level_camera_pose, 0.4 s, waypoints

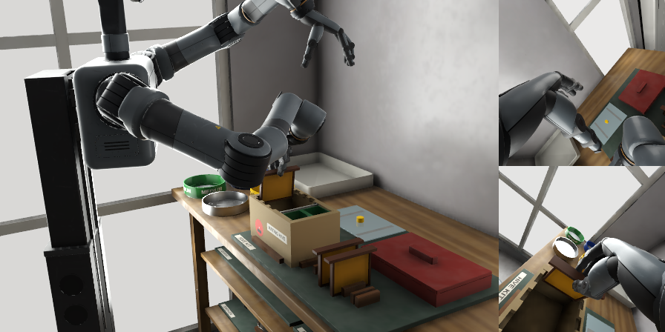R 62 440 1430, -10 98 19, -43 -21 88, 15, tips 17 29 123, 25 61 125, 6 61 125, -14 42 56. L 197 140 1375, 0 100 0, -99 0 -12, 96, tips 17 13 122, 29 -106 123, 6 -107 125, -18 -107 121. Base. Camera 659, -1 29 96, 100 4 0
R515610607490598519457479588015t500500500i500500500m500500500r500500500 L549535594500600500401500488096t500500500i500500500m500500500r500500500 B500500500

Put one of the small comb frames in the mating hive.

R516625607491598519457479588000t502517495i499492497m500491496
